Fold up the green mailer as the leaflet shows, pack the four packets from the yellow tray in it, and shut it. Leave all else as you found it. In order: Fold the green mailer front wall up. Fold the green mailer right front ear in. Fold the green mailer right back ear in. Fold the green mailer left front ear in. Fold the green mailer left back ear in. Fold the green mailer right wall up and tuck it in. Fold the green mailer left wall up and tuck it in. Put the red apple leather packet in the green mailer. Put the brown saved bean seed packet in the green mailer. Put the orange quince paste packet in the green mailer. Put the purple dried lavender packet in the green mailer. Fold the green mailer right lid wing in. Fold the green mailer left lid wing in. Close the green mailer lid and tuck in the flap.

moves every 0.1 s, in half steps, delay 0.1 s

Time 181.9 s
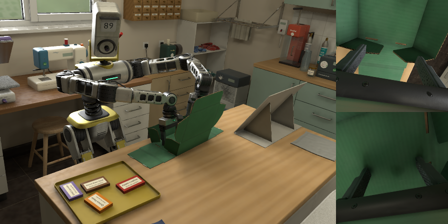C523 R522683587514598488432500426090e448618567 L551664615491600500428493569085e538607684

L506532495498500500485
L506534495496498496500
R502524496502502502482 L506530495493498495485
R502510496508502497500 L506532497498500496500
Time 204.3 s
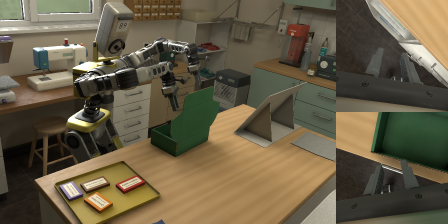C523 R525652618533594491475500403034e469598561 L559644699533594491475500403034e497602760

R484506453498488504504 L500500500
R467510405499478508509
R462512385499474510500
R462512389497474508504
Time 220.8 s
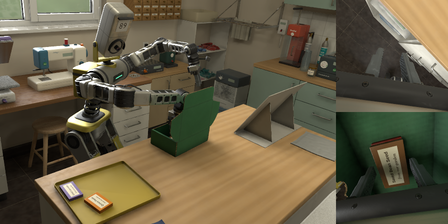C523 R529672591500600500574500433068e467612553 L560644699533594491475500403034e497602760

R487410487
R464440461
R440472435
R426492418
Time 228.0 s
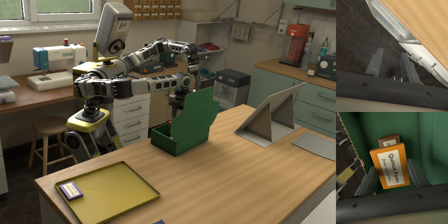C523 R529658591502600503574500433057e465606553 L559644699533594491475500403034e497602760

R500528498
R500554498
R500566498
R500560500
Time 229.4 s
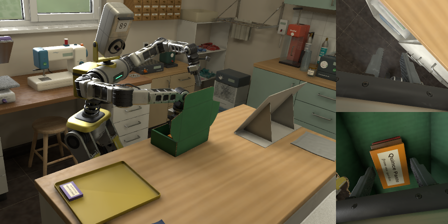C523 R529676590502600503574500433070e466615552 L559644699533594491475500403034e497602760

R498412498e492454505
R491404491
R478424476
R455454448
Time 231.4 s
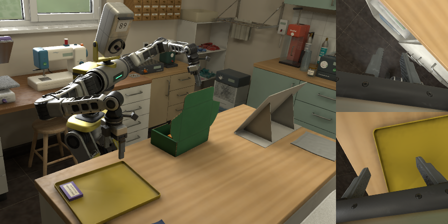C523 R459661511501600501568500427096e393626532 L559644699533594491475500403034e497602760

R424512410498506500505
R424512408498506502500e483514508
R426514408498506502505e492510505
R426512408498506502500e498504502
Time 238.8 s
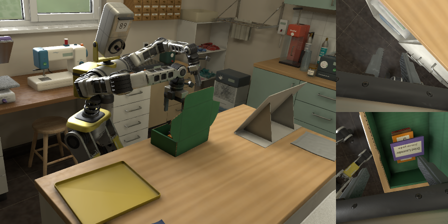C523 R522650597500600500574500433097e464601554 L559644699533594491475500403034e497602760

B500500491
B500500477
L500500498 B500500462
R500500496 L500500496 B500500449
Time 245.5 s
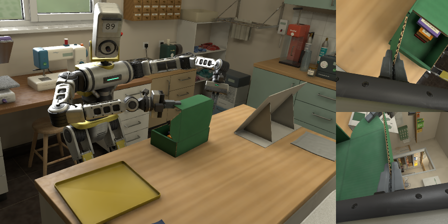C523 R527627571596497527496400503002e405640539 L569643609486588455405501531002e537608693

R498504498498500500500
R498490498522500526500
R498486498531500535500
R500486498529500534500
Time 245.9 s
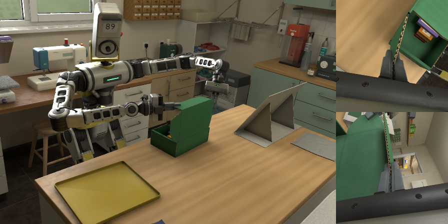C523 R527627571596498527498400502002e405638539 L569643609486588455405501531002e537608693

R502486496529500532500
R501486494529500532500
R505484492536500539500
R507480491540500545528
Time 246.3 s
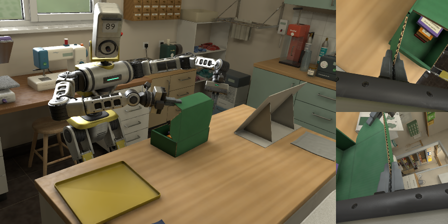C523 R527623571594518530525406477002e408625538 L569643609486588455405500531002e537608693

R505482492536502539500 L502500500
R503482492527502528528 L500500500500498502500
R493488489516500517500
R478490478509500509500
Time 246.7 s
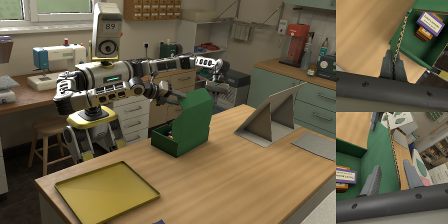C523 R528619569587534535547422458045e412621540 L569643609486589456405500530002e537608693

R460492455509502509500
R449496440509504511503e459498490
R455504448512510521500e463484493
R469512463515518531506e482466500
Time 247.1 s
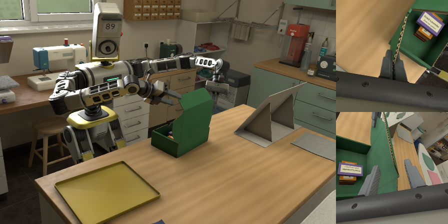C523 R519618559584539536553431451048e404620538 L569643609486589456404500530002e537608693

R482520478515526539500e494460505
R486524483516530545505
R491526487518532549500
R491528487518534549505
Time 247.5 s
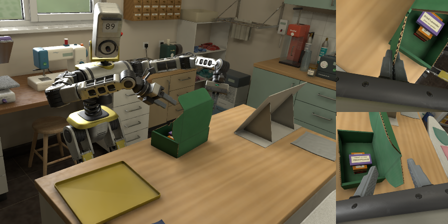C523 R515622554575560527559456432059e406611539 L569643609486589456405499530002e537608693

R491528487516536549500
R491528487516536549506
R493528487518534549500
R493526489518532545500
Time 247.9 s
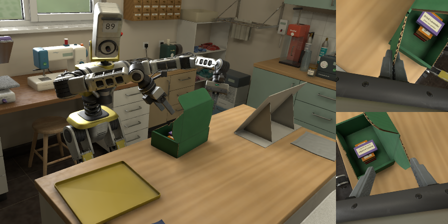C523 R513628552558579519551483415070e412605543 L569643609486589456405499530002e537608693

R495516494510520527500
R498506498503506510500
hold
hold
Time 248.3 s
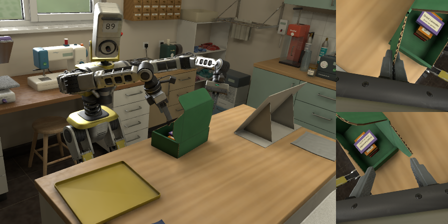C523 R512631550543589519539501408070e420602546 L569643609486589456405499530002e537608693

hold
hold
L500502498
hold
R502502498
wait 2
R500500500
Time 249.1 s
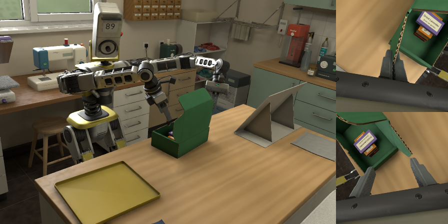C523 R512631550543588519539501408070e420602546 L569643609486589456405499530002e537608692

R505500493500496500500
R514500481498490498500
R520512480498490498500
R524534494
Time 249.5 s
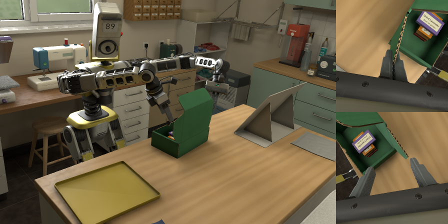C523 R515632547542588520544500410070e423604548 L569643609486589456405499530002e537608692

R525548508
R525552512
R519540508
R512524505
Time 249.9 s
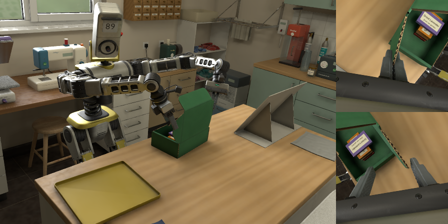C523 R520642549542588520544500410070e427608548 L569643609486589456405499530002e537608692

R506512501500500500460
R502506500500500500460
R499504506500514500460 L494502499498484500500
R496504518500542500466e469478491 L482504504498456498500
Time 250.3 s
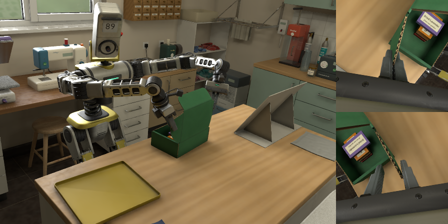C523 R520644549543588520543500410025e427609548 L569643609486589456404500529002e537608692

R494500525500562498500e467466493 L472504504498436498500
R494500523500568500500e478460504 L470504503498430500500
R498500524502568500500e499456516 L474504498500430502500
R502500524502568502500 L473504494500432502500
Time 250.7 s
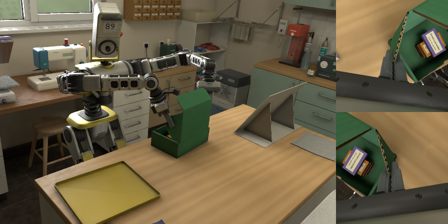C523 R519644555548588496493499400002e422600548 L562644609512588453403501476002e535604704

R506500526502568502500 L475504490500432502500e488460483
R508500525502568502500 L477504486502430502500
R508502525502564498500 L477504486498434500500
R506506524497556492500 L477508488493440495500
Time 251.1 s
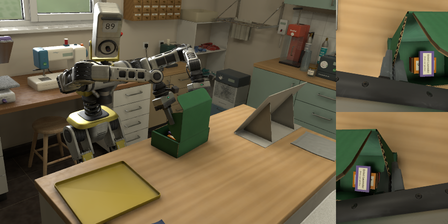C523 R521645560541587473446500416002e429592557 L557644607534587464427500432002e533595698

R498512524488542481500 L478514496485454485500
R486520523477520470500 L477524508476474474500
R478528522471506464500 L476532518471490464500
R474532520469502463500 L476536520471496462500
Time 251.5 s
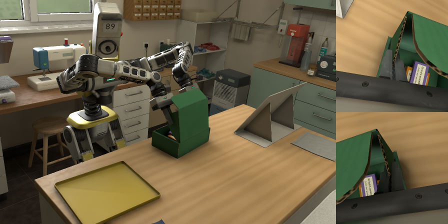C523 R519647564550574455431502427002e429588560 L552647607554574461444498417002e532594698

R478534518471500464500 L479538518471500462500
R481534514473498468500 L485536515475502464500
R489526511482498478500 L489528509484502475500
R495514507493498491500 L496514502493500489500
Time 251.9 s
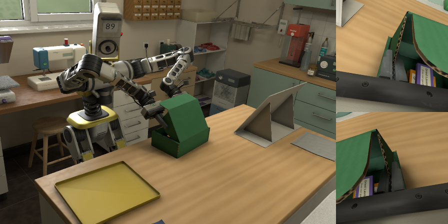C523 R515654568568544441433504426002e432589562 L548655611572544446442495419002e536603702

L500504500
hold
hold
R500502502504502502524
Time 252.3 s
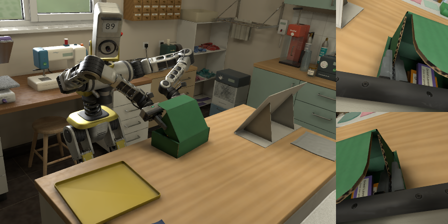C523 R514655568568542441433504426002e433590562 L547655611572543446442495419002e536604702

R495500507e498492504
R476500518507494507500e482482498
R458496528509484511500e459478486
R446496525512470517500e429476468
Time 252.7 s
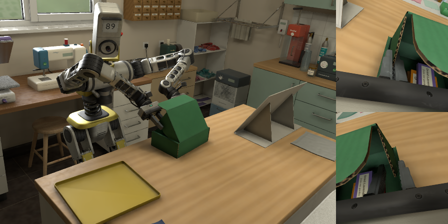C523 R509654572569548446437504423026e429586561 L548655611572543446441495419002e536604702

R443494515512460523500e400474459
R452472500510454523500e376470465
R461450489508450521500e366464482
R467442487506450518503e380460503
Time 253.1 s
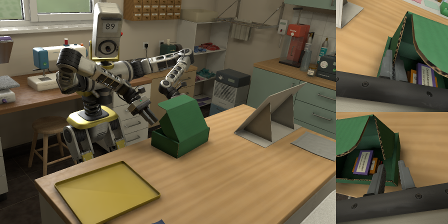C523 R498649573573563474465501406026e404580554 L548655611572543446441495419002e536604702

R479448492503458514500e417466517
R492456495503464512500e451482514
R498460496503468510500e465512489
R498464496501468510514e473542464
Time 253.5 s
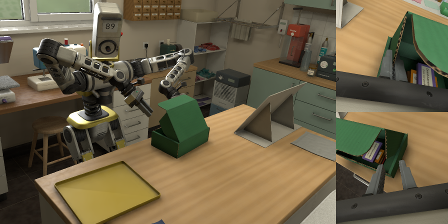C523 R495638571572569496493502400029e390577555 L548655611572543446441496419002e536604702

R508462501501462514500e502564452
R529452507504450520500e540560458
R545446514504442522512e576542477
R556450525504440520500e604524499
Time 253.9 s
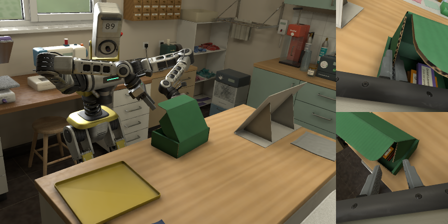C523 R500628572559578521527505404055e397588547 L547655611572543446442496419002e536604702

R561458531504442520500e622514519
R570482542506446518500e634514538
R577506555505450516500
R571520554503460514500
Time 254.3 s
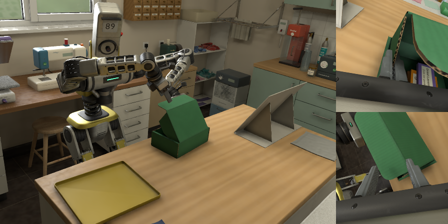C523 R515623582534583544562515423055e426592555 L547655611572543446442496419002e536604702

R560522545501470510500
R552520538501476508500
R541526531501482506500 L502502498502500502524
R522540516500492502500 L502500498
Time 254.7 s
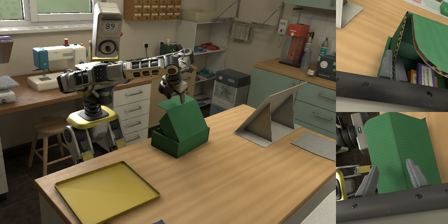C523 R525627591519585550574521436055e443597567 L547655611572543446441496419002e536604702

R506540499 L492498505502504502500e502508518
R499526494 L474496522505512506500e498522548
L464500543511522511500e492530587
L469498555517534515500e474538617
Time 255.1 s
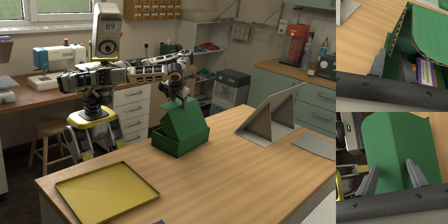C523 R527634591518585550575521438055e446601568 L543655616564550442434496425026e535608712

L488496549521542514485
L521494536523544508500
L546492526524544502476
R498504502496500496500 L554494517524546498500
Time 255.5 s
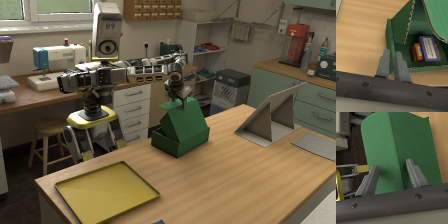C523 R527634591518585550575521438055e446601568 L546654625541564435414502449000e527615732

R495510507491500491500 L555496507526548498500
R489516509489500487500 L558498497528550498500
R487520509486500483500 L560502471532554499500e532468431
R487522509484500483500 L560510451534558499500e543464394
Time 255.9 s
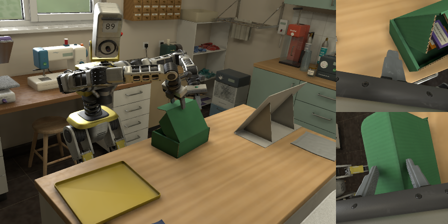C523 R525637593526586543577508436055e439598562 L559653624518577439402510485000e530611726

R489520509486500483500 L557512439532558499500e539468374
R489518507489498485500 L555508439528554498500
R492512505 L545506446524546498500
R498506502498500498500 L538506456520538498500
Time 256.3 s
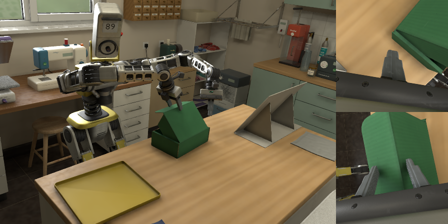C523 R523640595535586536577495437055e433596558 L570655611496589455404509527000e537607698

L537504463518532498500
R500502500 L533504467516528497500
L518504480510516497500
L508502495
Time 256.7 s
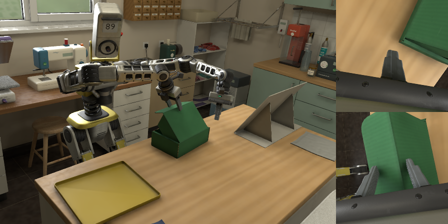C523 R523640595536586536577495436055e433596558 L576656604488593466412506546000e536608680

hold
hold
L502500500500500500500
hold
L486506477504506500500
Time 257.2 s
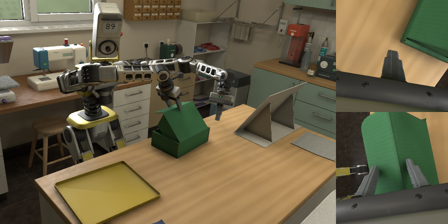C523 R523640595535586536577495436055e433596558 L576656604488594467412506547000e536609677

L463516441508516499500
L448524416512522499500
L446526412512522497500
L447528424508516497500
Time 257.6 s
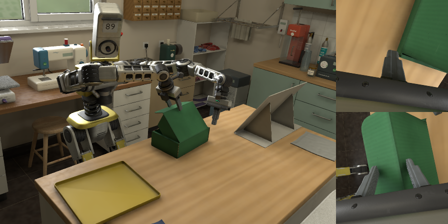C523 R523640595535586536577495436055e433596558 L568660591485596474418503557000e529612658

L451528444506510497500
R502506498493500495500 L457526464504506500500
R502514496487500485500 L457526472502504502500
R504518496484500481500 L466520483
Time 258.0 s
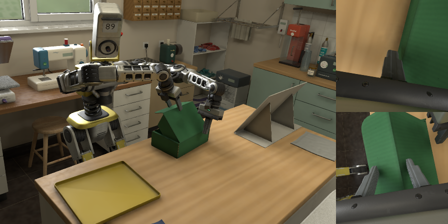C523 R523641595538586533577491437055e432595557 L558666580484597480423501563000e525615650

R505520493486500483500e484484497 L482510496
R507520493489500485500e490488499 L494502505
R507522493489500489500 L498500502
R507522493
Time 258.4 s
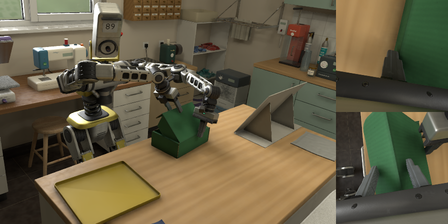C523 R523644594548584526575477438055e429593556 L554668579484597480423501564000e526614652

R507522493
R509522491498500498500
R509522491495500494500
R507524493493500493500
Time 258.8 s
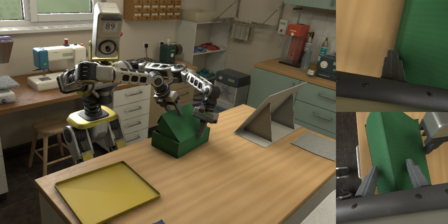C523 R525648593550583524574473439055e430594556 L554668579484597479423501564000e526614652

R504524496 L500500500
R502524498
R498524500 L500500500502500502500
R496524502500500500503
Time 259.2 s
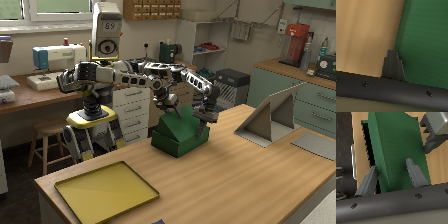C523 R525653593553582522573469440056e430595556 L554668579484597479423501564000e526615651

R494524505498500500508
R491526507496502498500 L498500500500500500500
R487530511495500494517
R483534514495500494500
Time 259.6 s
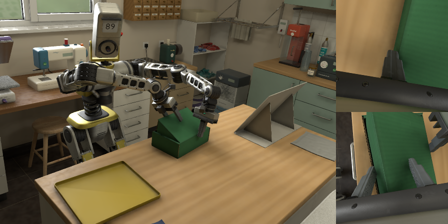C523 R523658594554582520573466440079e429594556 L554668578484597480423500564000e526614652

R481536516495500494513
R481542518496500496500
R487538513495500494500e510478521
R491532509496500496500e512486519
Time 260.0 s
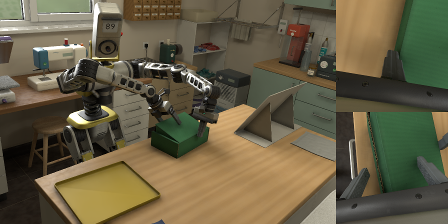C523 R520664597559579517571460442096e429591557 L554668579484597480423500564000e526614652

R495528507496500498500e510502505
R498518502
R498508502
hold
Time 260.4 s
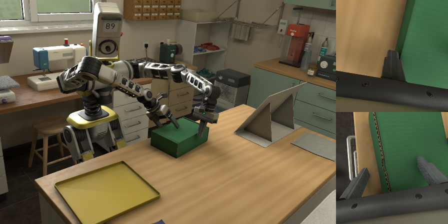C523 R519669598561578514569456443096e431590559 L554667578484597480423500564000e526614652

hold
R500500502 L502498500
R500482502 L510480497
R498462500500502500500 L518458498498500498500
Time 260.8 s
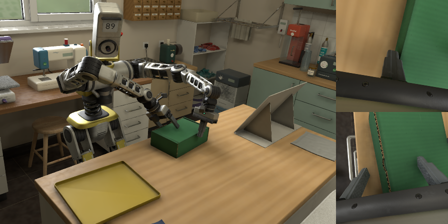C523 R519669598561578514570456443095e430590559 L554667579484597480423500564000e525614650

R485440493 L526436518
R471432487 L530426542498500498517
R460434477 L528434568498494502500
R449444472502500502500 L522450588498488504534e543452603
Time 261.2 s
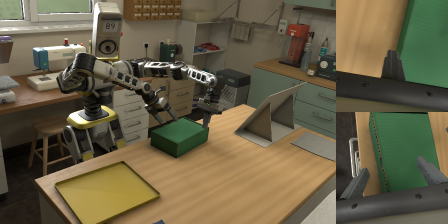C523 R516658596561578514569456442095e424586558 L559655583485597479423502563003e526609653

R437458463504500504500 L519462603498486504500
R426468456505500506500 L516468611496484504521
R422472453e409510470 L516470613494482505500
R422474453502498504500e405516474 L516470613494482505521
